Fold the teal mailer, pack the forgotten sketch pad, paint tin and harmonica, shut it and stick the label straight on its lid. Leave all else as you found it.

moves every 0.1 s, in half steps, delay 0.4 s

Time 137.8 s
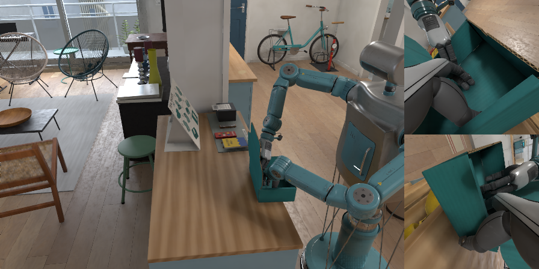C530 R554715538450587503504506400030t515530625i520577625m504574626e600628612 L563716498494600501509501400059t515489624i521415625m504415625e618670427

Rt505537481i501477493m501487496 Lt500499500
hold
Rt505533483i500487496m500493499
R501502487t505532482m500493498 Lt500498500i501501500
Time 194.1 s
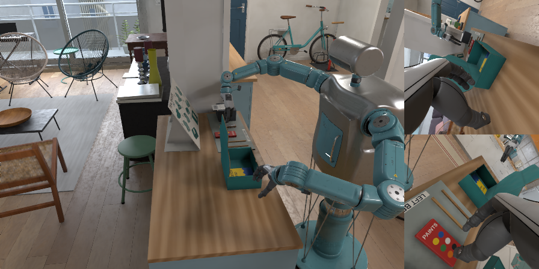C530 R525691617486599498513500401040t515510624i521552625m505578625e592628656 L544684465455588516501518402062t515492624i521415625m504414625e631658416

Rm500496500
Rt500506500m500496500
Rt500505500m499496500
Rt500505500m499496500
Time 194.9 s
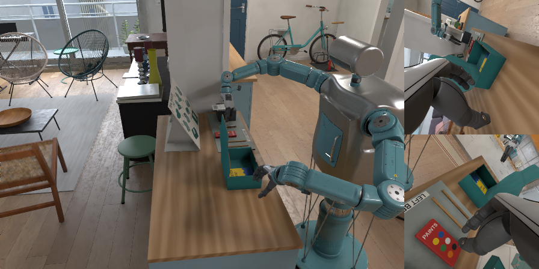C530 R525691617486599498513500401016t516528624i521550625m504568625e592628656 L544684465455588516501518402062t515492624i521415625m504414625e631658416

Rt500499500i500508500m500498500
R500508500t500492500i500518500m500505500
R500516500t500486500i500521500m500512500
R500520500t500483500i500522500m500516500
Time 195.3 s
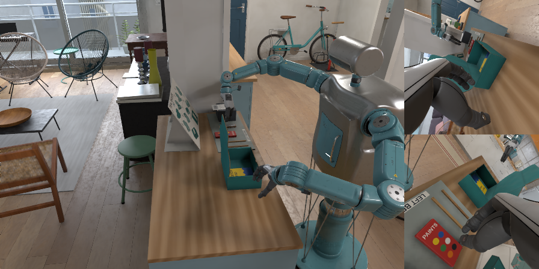C530 R525691617486599498513500401008t515534624i521550625m504563625e592628656 L544684465455588516501518402062t515492624i521415625m504414625e631658416

R501520501t500482500i500520500m500517500
R501518501500502500500t500482500i500519500m500517500
R499518501t500486500i500514500m500513500
R499520501
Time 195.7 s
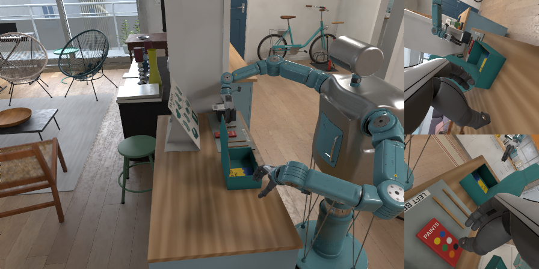C530 R525694617486599498513500401037t515521624i521572626m504574625e592630656 L544684465455588516501518402062t515492624i521415625m504414625e631658416

R500520500
R500518500
R501518501
R501518501500502500500
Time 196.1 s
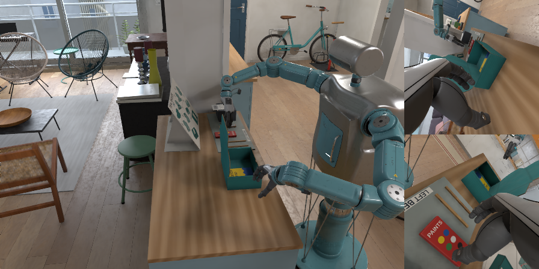C530 R525698617486599499512500401074t515503625i521592626m504591625e591632655 L544684465455588516501518402062t515492624i521415625m504414625e631658416

R500518500
R500520500
R499520501
R499518501
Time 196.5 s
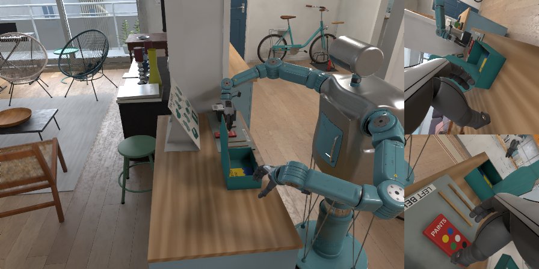C530 R525702617486599499512500401076t515501624i521592626m504592625e591633655 L544684465455588516501518402062t515492624i521415625m504414625e631658416

R500518500
R501520501
R501518501500502500500
R500518500
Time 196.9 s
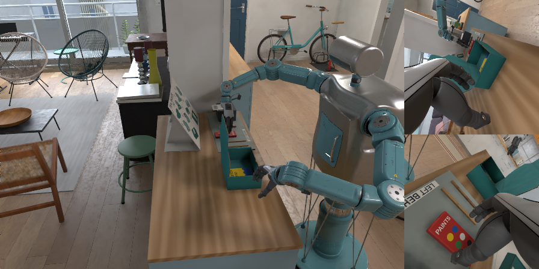C530 R525706618486599499511500401076t515501624i521592626m504592625e590635655 L544684465455588516501518402062t515492624i521415625m504414625e631658416

R500518500
R500518500
R500518500
R500518500
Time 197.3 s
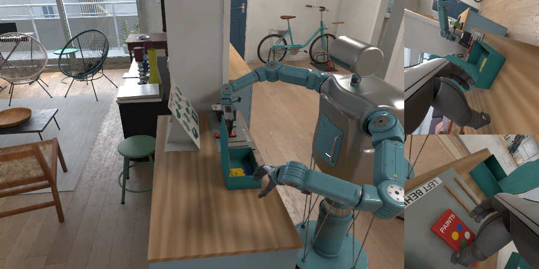C530 R525710618486599499510500401076t515501624i521592626m504592625e590637654 L544684465455588516501518402062t515492624i521415625m504414625e631658416

R500516500
R500510500
hold
hold
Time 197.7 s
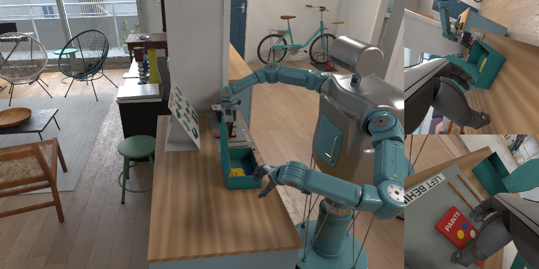C530 R525714618486599499511500401076t515501624i521592626m504592625e590639654 L544684465455588516501518402062t515492624i521415625m504414625e631658416

R500502500t500505500i500496500m500494500
Rt500511500i500490500m500489500
Rt500512500i500489500m500488500
Rt500509500i500489500m500495500
Rt500503500i501496500m500496500
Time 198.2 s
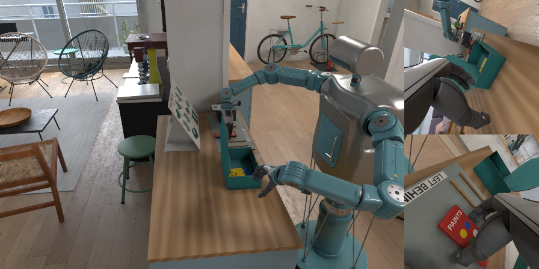C530 R525715618486599498510500401076t515502624i521592626m504592625e589640653 L544684465455588516501518402062t515492624i521415625m504414625e631658416

Rt500497500i501496500m501500500
R500502503i500495500
hold
Rt500508499m500497499
